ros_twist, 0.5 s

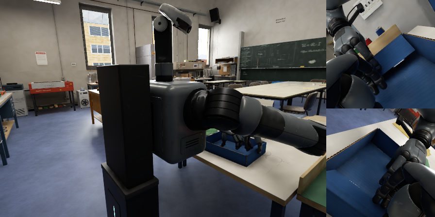R 583 -60 852, -1 5 -100, -8 100 5, 38, tips 13 2 123, 24 56 125, 6 57 124, -13 50 119. L 580 34 831, 3 -38 -92, -5 92 -38, 87, tips 17 35 107, 25 -68 125, 6 -68 124, -14 -68 121. Base. Camera -328 -502 1292, 58 79 -22, 80 -60 -2

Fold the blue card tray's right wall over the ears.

right_twist: {linear: {x: 0.000, y: 0.000, z: 0.000}, angular: {x: 0.00, y: 0.00, z: 0.00}}
right_gripper: {position: 0.019}
right_thumb: {thumb_x: 0.004, thumb_y: 0.028, thumb_z: 0.004}
right_index: {index_x: 0.001, index_y: -0.004, index_z: -0.001}
right_middle: {middle_x: 0.000, middle_y: 0.012, middle_z: 0.007}
right_ring: {ring_x: -0.002, ring_y: 0.023, ring_z: 0.008}
left_twist: {linear: {x: 0.000, y: 0.000, z: 0.000}, angular: {x: 0.00, y: 0.00, z: 0.00}}
left_gripper: {position: 0.086}
left_thumb: {thumb_x: 0.000, thumb_y: 0.000, thumb_z: 0.000}
left_index: {index_x: 0.000, index_y: 0.000, index_z: 0.000}
left_middle: {middle_x: 0.000, middle_y: 0.000, middle_z: 0.000}
left_ring: {ring_x: 0.000, ring_y: 0.000, ring_z: 0.000}
cmd_vel: {linear: {x: 0.000, y: 0.000}, angular: {z: -0.002}}
